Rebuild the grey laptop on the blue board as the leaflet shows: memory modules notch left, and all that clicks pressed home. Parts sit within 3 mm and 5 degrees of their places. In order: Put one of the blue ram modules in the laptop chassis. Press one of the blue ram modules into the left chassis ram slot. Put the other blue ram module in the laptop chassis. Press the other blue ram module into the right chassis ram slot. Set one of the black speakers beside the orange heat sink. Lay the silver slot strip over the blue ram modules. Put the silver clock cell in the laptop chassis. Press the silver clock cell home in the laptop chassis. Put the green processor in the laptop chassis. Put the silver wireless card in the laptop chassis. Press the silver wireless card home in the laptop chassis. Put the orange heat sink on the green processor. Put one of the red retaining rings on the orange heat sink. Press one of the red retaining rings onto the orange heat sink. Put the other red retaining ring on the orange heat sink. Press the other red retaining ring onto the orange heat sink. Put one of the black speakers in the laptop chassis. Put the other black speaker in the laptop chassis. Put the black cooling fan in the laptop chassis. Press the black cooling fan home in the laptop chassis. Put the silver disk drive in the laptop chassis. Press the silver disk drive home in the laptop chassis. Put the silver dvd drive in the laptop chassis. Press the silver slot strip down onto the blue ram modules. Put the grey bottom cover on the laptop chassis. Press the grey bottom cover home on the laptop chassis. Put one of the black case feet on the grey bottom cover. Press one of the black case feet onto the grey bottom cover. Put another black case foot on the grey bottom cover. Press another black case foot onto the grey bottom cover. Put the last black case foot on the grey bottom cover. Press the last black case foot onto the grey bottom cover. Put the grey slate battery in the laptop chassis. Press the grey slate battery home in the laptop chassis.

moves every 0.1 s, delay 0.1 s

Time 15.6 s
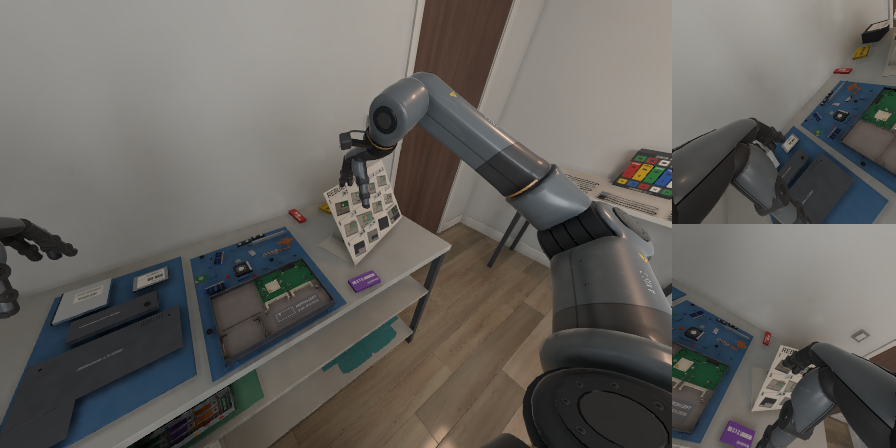C536 R506565372500600500466500594096t517487622i529606624m506607625r482607621e588554312 L379568307500600499534499406096t517513622i529394623m506393625r482393621e370576214 E480535

R500480500e500480500 L501480500e500480500
R500481500e500480500 L500481500e500481500
R500481500e500481500 L500481500e500482500
R500481500e500482500 L500481500e500482500
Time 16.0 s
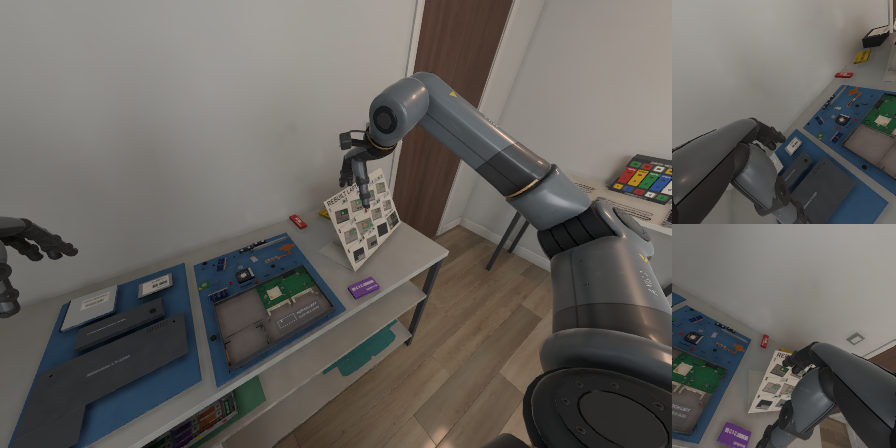C536 R506565372500600500466500594096t517487622i529606624m506607625r482607621e588554312 L379568307500600499534499406096t517513622i529394623m506393625r482393621e370576215 E480535

R500484500e501483499 L500484500e501483498
R500491500e502486498 L500491499e501488497
L500497499e501496498
Le500499500
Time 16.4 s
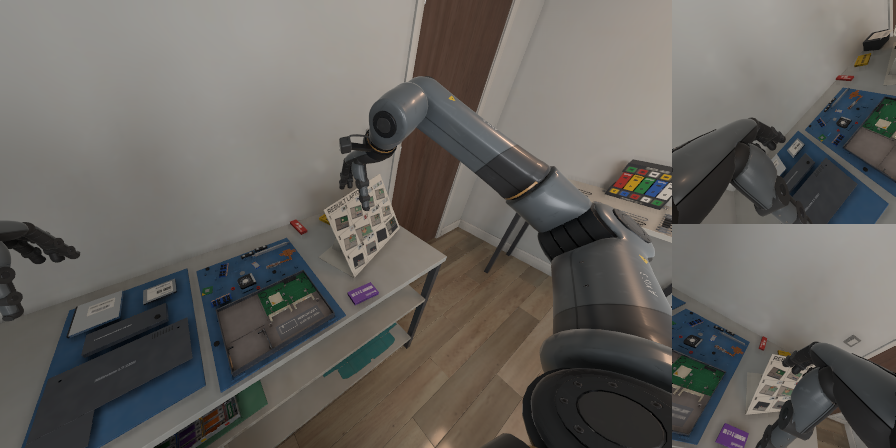C536 R506567372500600500466500594096t517487622i529606623m506607625r482607621e588554312 L379570307500600499534499406096t517513622i529394623m506393625r482393621e370576214 E480535

R500499500
hold
L500499500
B500500503
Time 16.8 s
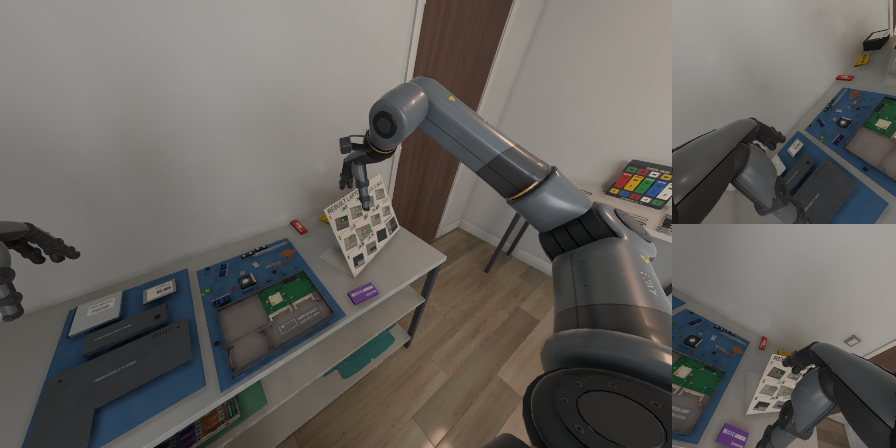C536 R506566372500600500466500594096t517487622i529606623m506607625r482607621e588553311 L379569307500600499534499406096t517513622i529394623m506393625r482393621e370576214 E480535

B500500515
B500500533
R498500500 L498500499 B500500551
R496499499 B500500561
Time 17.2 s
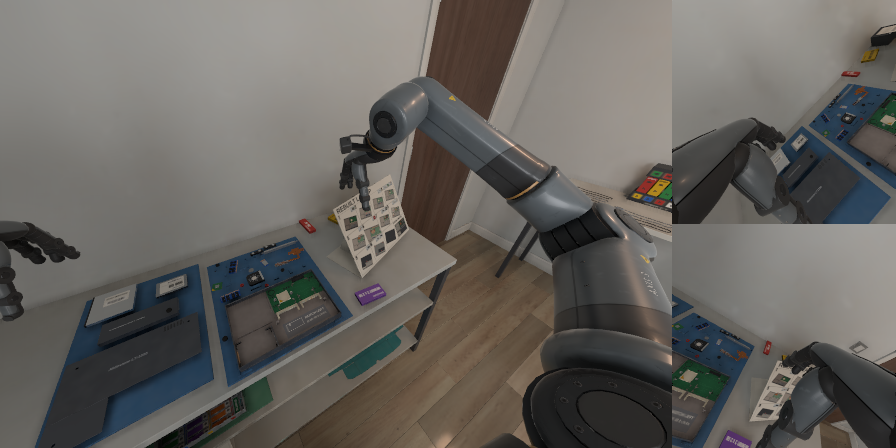C536 R506566372499600500466500594096t517487622i529606623m506607625r482607621e589553309 L379569307500600499534499406096t517513622i529394623m506393625r482393621e369576216 E480535

B500500561
R498499499 L499500498 B500500553
B500500540
R504500500 B500500522
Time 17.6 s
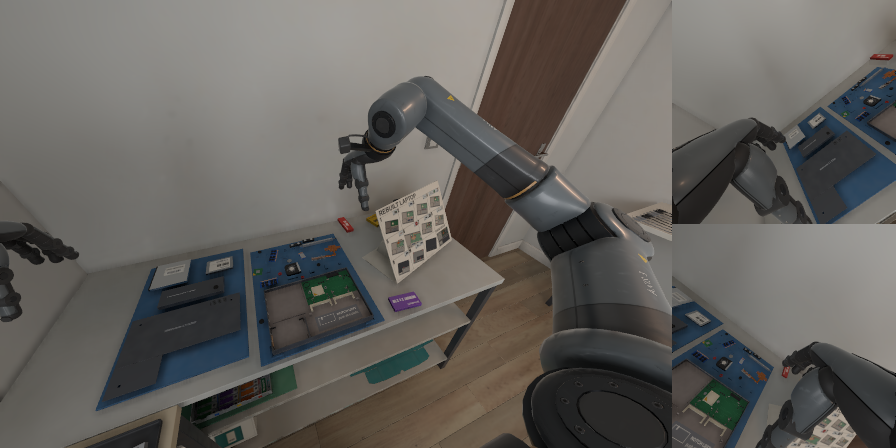C536 R506566372500600500466500594096t517487622i529606623m506607625r482607621e590553311 L379570306501600499535499406096t517513622i529394623m506393625r482393621e371576216 E480535

L503499502 B496500503
R504501501 B486500488
R503500499 B471501479
L503497495 B457501473
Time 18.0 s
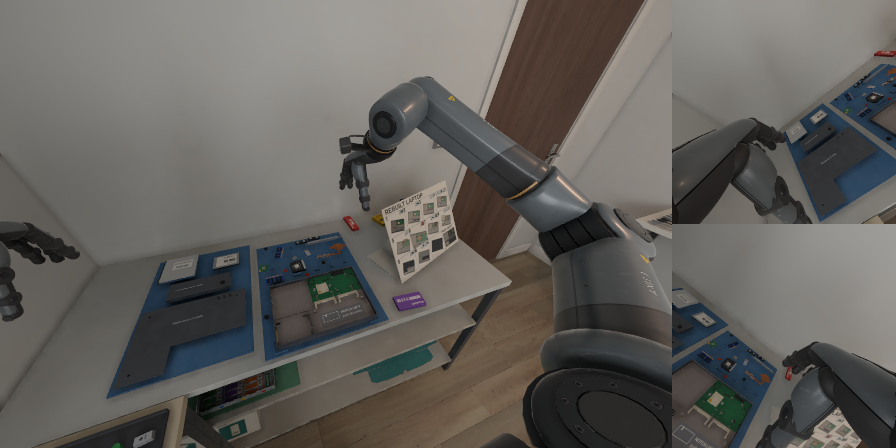C536 R507567371500600499466501594096t517487622i529606623m506607625r482607621e588553312 L379570306501600499534498406096t517513622i529394623m506393625r482393621e371576212 E480535

R504495491 L505495492 B448501470
R504495491 B444502468
L501498496 B444502467
B449501471
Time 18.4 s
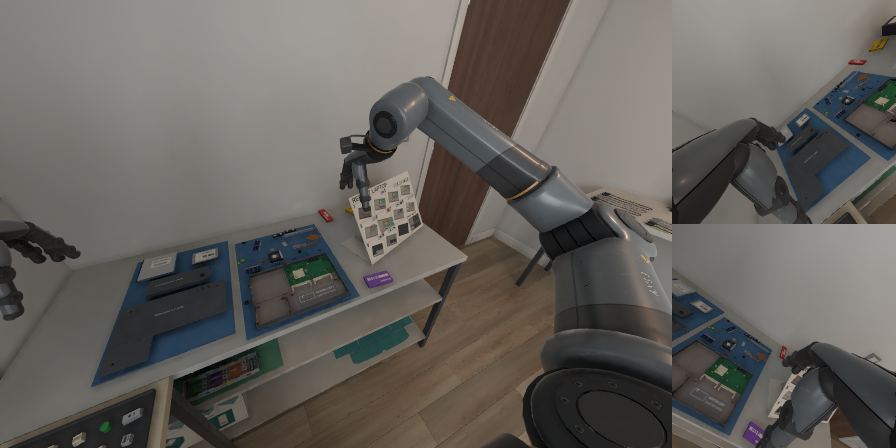C536 R507566372500600500466500594096t517487622i529606623m506607625r482607621e585553317 L379569307500600499534499406096t517513622i529394623m506393625r482393621e369576216 E480535

B459501478
B473501484
R497501503 L497502502 B488500492
B502500497
